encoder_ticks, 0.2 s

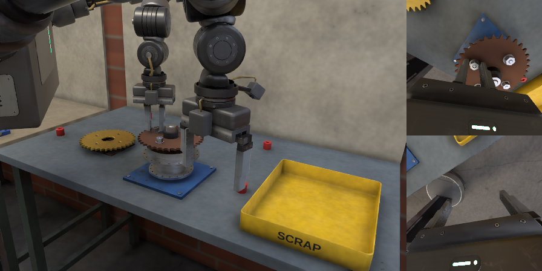R joints 114 48 -114 130 -76 9 140, 417 -309 206, 0 0 -100, 50 -87 0, 110. L joints 107 11 -116 128 -62 0 -89, 382 107 144, 0 0 -100, 93 -37 0, 26. Torso joints 755. Base. Camera 246 -795 471, 28 89 -36, 96 -29 3
3350,2592,756,3525,1186,2154,3638,110,3269,2175,724,3508,1343,2046,1039,26,755,0,0,2048

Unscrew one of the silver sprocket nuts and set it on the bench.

3349,2593,756,3525,1186,2153,3638,110,3273,2172,716,3508,1352,2044,692,26,756,0,0,2048
